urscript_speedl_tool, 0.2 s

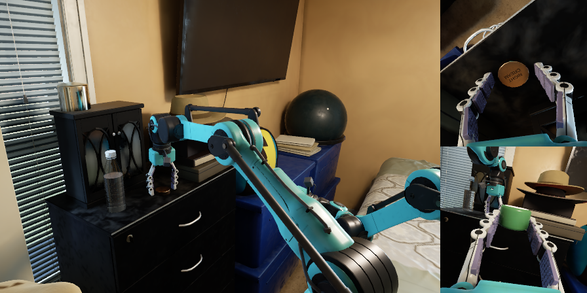R 146 425 973, -88 -26 41, 42 0 91, 50. L -219 477 1044, -6 99 9, -82 0 -57, 78. Camera 498, 0 29 96, 100 0 0

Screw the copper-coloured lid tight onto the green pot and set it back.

speedl(in_tool([0.000, 0.000, 0.000, 0.00, 0.00, 0.00]), a=5) # right
rq_move(174) # right
speedl(in_tool([0.000, 0.000, 0.000, 0.00, 0.00, 0.00]), a=5) # left
rq_move(164) # left
